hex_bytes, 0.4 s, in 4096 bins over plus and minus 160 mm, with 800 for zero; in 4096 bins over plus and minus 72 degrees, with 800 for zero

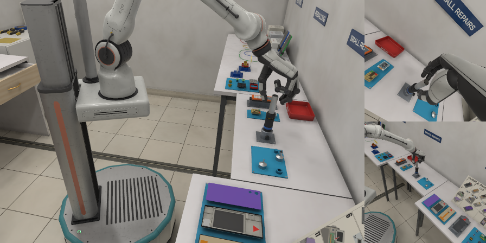R 363 434 902, 0 100 -2, 99 0 -14, 45, tips 21 34 176, 34 100 178, 9 100 178, -14 57 94, -30 55 85. Camera 621, 1 52 85, 100 -3 0

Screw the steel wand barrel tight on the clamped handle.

7FA8078107FF7FC631ABF800800800800800800800800800800800800800800800
